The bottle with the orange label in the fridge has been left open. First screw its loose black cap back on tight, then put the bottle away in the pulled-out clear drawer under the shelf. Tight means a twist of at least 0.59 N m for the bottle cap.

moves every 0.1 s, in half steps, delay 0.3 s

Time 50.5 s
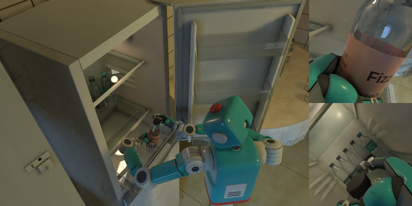C544 R487719447411472464463497593048t510502582i516559583m504560582r494526544l486526539e577730435 L482753445589545496498495400046t509496582i513439584m502442584r491440581l481439571e476737381

R507498496t500503500m500499500 L505496497501500506500
R509498495502500499500t500511500i500497500m500495500 L505494497503500510500
Rt500506500
Rt500505500i500496500m500495500
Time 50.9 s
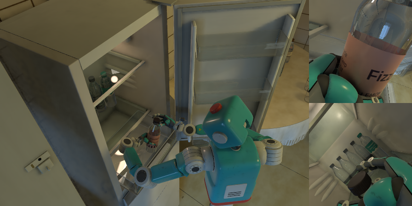C544 R487719446411472464464497593048t510502582i516559583m504560582r494526544l486526539e577730435 L483753444589545495497495400046t510496582i513439583m502442584r491440581l481440572e476737382

R504496495t500504500i500496500m500495500 L504496495501500502500t502455483l502504501
Ri500496500m500495500
Rt500504500i500495500m500495500
Rt500504500i500495500m500495500
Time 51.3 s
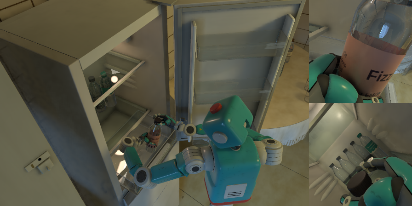C544 R488719446411473464464497593036t510509582i516556583m504555582r494526544l486526539e577730435 L483753444587548495497496400046t510496582i513439583m502442584r491440581l481440572e476736381

Rt500504500i500494500m500495500
Rt500499500i500494500m500495500
Ri500494500m500501500
Rt501514497i499494498m500495498
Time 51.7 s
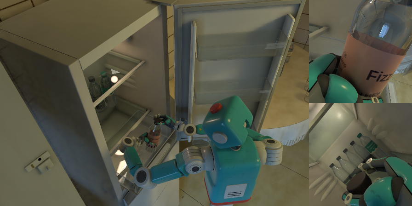C544 R487719446411473464464497593026t510513582i516550583m504548582r494526544l486526539e577730435 L483753444587549495497496400046t510496582i513439583m502442584r491440581l481440572e476736381

Rt504532487i498487495m499487494r500500498l501500499
Rt504534483i498486494m499485493l501500498 L503496498501496502500
R504496495498506501500t504533483i498484494m499485493r500500498 L505498497506476503500
R504496495496510500500t505535479i498483493m499484492r500500498l500500498 L504498495512456505500
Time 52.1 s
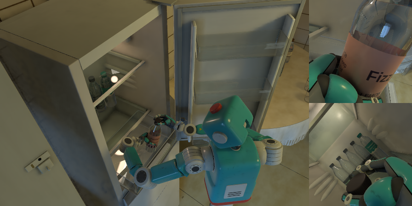C544 R487719446411473464464497593022t510513582i516545583m504546582r494526543l486526539e577730435 L483753444587549495497496400046t510496582i513439583m502442584r491440581l481439571e476736381

R505498493496512500500t507536476i497484493m500480489r500500498 L503496494516444505500
R505498493496514500500t508537474i498493497m502478487r500500499l500500498 L503494496516442505500
R504498495495514498500i499500500m504477485r500501499 L503494498517442506500t501454484r501508499l501504501
R503500498495514498500i499499500 L503496498517442506500
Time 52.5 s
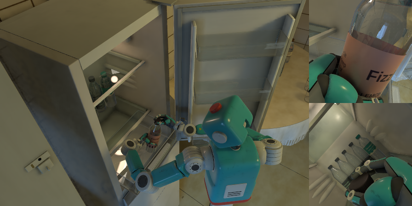C544 R487719447410472467466497594014t509518581i516539581m503545582r494527540l486526537e577729435 L483753445586550507509499400047t510497582i512438583m502442584r491440581l481439572e478739375

R503500498496514500500 L503496498517442506500
R503500496494514501500t507534475i499497499m500475484r500499499l500501499 L503496498517442506500
R503498496493514499500 L505494497519444505500r501509499e570554490
R503498496495514498500 L505494497521444504500
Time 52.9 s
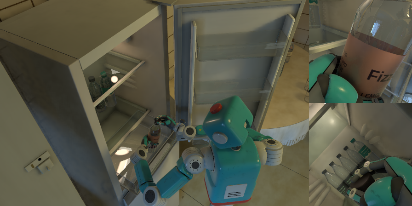C544 R488719446406473477477500597010t509520581i515534579m503546583r493530539l486526535e577728435 L482753446570549551553512416047t510497582i512439583m502442584r491440581l481440572e486744362

R503500498496514500500 L506496499519442505500
R503500498496512500500t507533476m499475482l500501500 L507496501516446505500
L505496502511466503500
hold
